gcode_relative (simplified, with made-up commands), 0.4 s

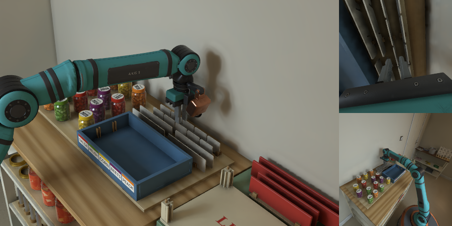R 920 116 93, 0 0 -100, 95 30 0, 20. Camera 371 -1114 946, 32 79 -53, 93 -36 3

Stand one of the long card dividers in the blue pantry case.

G91 G1 X0.6 Y0.1 Z-27.0
